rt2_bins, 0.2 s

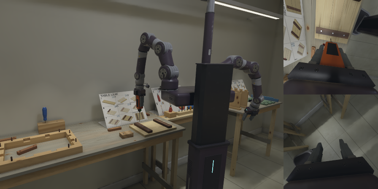R 142 -631 896, 45 -12 -88, -26 -96 -1, 55. L 327 290 1045, 1 -2 -100, -97 -24 -1, 46. Base. Camera -1053 763 1414, 92 -33 -20, -33 -94 2

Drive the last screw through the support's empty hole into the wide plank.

0 128 128 128 128 128 128 105 108 162 128 128 128 128 156 128 128 128
